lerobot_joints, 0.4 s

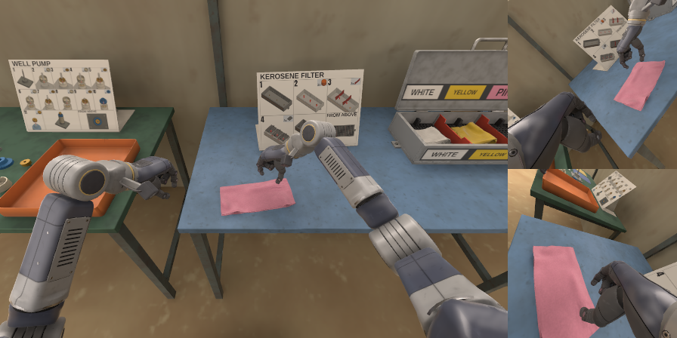R joints 15 58 -47 55 62 -70 -32, 628 -54 65, -5 4 -100, 59 81 0, 30, tips 15 16 125, 15 78 125, 6 44 75, -10 41 66, -22 39 59. L joints 59 41 -55 112 46 -83 1, 499 222 153, 14 -9 -99, -93 34 -16, 9, tips 15 -30 124, 15 -64 125, 6 -44 74, -10 -40 66, -21 -39 60. Torso joints 552. Base. Head 0 45. Camera 115 0 616, 70 0 -71, 0 -100 0
{"right_j1.pos": 15.0, "right_j2.pos": 58.4, "right_j3.pos": -47.2, "right_j4.pos": 55.3, "right_j5.pos": 61.8, "right_j6.pos": -69.9, "right_j7.pos": -32.3, "right_grip.pos": 31, "right_thumb_x.pos": 15.0, "right_thumb_y.pos": 15.7, "right_thumb_z.pos": 124.6, "right_index_x.pos": 15.0, "right_index_y.pos": 77.5, "right_index_z.pos": 125.1, "right_middle_x.pos": 6.1, "right_middle_y.pos": 43.8, "right_middle_z.pos": 74.6, "right_ring_x.pos": -9.9, "right_ring_y.pos": 40.5, "right_ring_z.pos": 65.5, "right_little_x.pos": -21.7, "right_little_y.pos": 39.3, "right_little_z.pos": 59.1, "left_j1.pos": 59.0, "left_j2.pos": 40.9, "left_j3.pos": -54.8, "left_j4.pos": 112.4, "left_j5.pos": 45.9, "left_j6.pos": -83.3, "left_j7.pos": 0.6, "left_grip.pos": 10, "left_thumb_x.pos": 14.7, "left_thumb_y.pos": -29.6, "left_thumb_z.pos": 124.3, "left_index_x.pos": 15.1, "left_index_y.pos": -64.4, "left_index_z.pos": 125.2, "left_middle_x.pos": 6.4, "left_middle_y.pos": -43.7, "left_middle_z.pos": 74.1, "left_ring_x.pos": -9.9, "left_ring_y.pos": -40.1, "left_ring_z.pos": 65.9, "left_little_x.pos": -21.4, "left_little_y.pos": -39.4, "left_little_z.pos": 59.5, "t1.pos": 552.0, "forward.pos": 0.0, "left.pos": 0.0, "turn_left.pos": 0.0, "pan.pos": -0.1, "tilt.pos": 45.1}

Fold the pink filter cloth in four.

{"right_j1.pos": 12.6, "right_j2.pos": 59.3, "right_j3.pos": -46.4, "right_j4.pos": 50.6, "right_j5.pos": 67.3, "right_j6.pos": -72.6, "right_j7.pos": -46.3, "right_grip.pos": 31, "right_thumb_x.pos": 15.0, "right_thumb_y.pos": 15.8, "right_thumb_z.pos": 124.7, "right_index_x.pos": 14.7, "right_index_y.pos": 77.6, "right_index_z.pos": 125.4, "right_middle_x.pos": 6.1, "right_middle_y.pos": 43.3, "right_middle_z.pos": 74.1, "right_ring_x.pos": -9.9, "right_ring_y.pos": 40.5, "right_ring_z.pos": 65.7, "right_little_x.pos": -21.5, "right_little_y.pos": 39.3, "right_little_z.pos": 59.1, "left_j1.pos": 59.6, "left_j2.pos": 41.6, "left_j3.pos": -54.1, "left_j4.pos": 112.4, "left_j5.pos": 47.3, "left_j6.pos": -83.6, "left_j7.pos": -0.9, "left_grip.pos": 10, "left_thumb_x.pos": 14.8, "left_thumb_y.pos": -28.9, "left_thumb_z.pos": 124.0, "left_index_x.pos": 15.0, "left_index_y.pos": -64.1, "left_index_z.pos": 125.2, "left_middle_x.pos": 6.3, "left_middle_y.pos": -43.8, "left_middle_z.pos": 73.7, "left_ring_x.pos": -10.0, "left_ring_y.pos": -40.0, "left_ring_z.pos": 65.6, "left_little_x.pos": -20.9, "left_little_y.pos": -39.5, "left_little_z.pos": 59.0, "t1.pos": 552.0, "forward.pos": 0.1, "left.pos": 0.0, "turn_left.pos": 0.0, "pan.pos": -0.2, "tilt.pos": 45.1}
